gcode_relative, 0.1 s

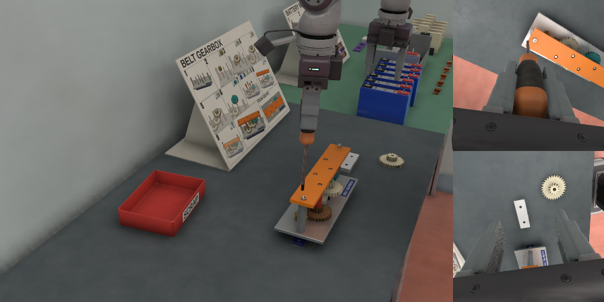R 346 -277 1081, 1 0 -100, -100 0 -1, 60. L 384 194 1137, 0 0 -100, 31 -95 0, 30. Base. Camera 127 1055 1541, 38 -79 -47, -90 -45 2

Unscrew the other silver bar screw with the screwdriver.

T2 G91 G1 X0.4 Y-7.8 Z-5.0 A0.0 B0.1 C-1.0 S20.7
